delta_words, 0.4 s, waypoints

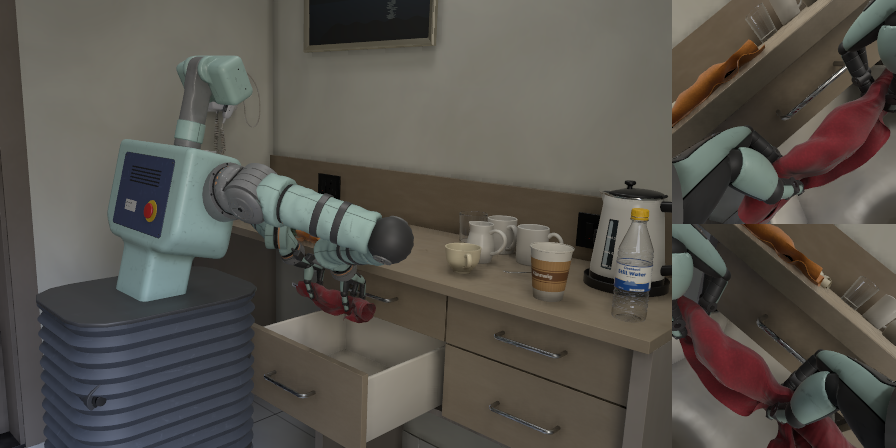R 45 526 1556, -9 99 13, 73 -2 68, 2, tips 11 27 105, 14 41 105, 2 42 106. L -45 526 1653, 11 99 -10, -73 1 -68, 3, tips 13 -26 105, 17 -41 105, 3 -41 106. Base. Camera 1259, 0 20 98, 100 -2 0

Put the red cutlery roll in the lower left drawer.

R right 20 down 23 near 10 tipaway 1 tipright 2 close 2t504520494i502489495m502493496 L right 19 down 22 near 10 tipaway 1 tipright 2 close 3t502479493i500511495m501506497 B500500500
